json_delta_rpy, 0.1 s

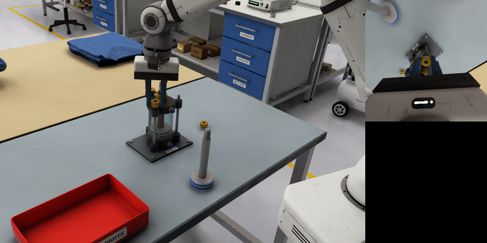R 483 395 165, 0 0 -100, 37 93 0, 25. Camera -327 716 611, 77 -39 -50, -41 -91 7

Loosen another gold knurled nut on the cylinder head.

{"arm": {"rotation": {"roll": 0.0, "pitch": 0.2, "yaw": 12.9}, "grip": 0.00}}
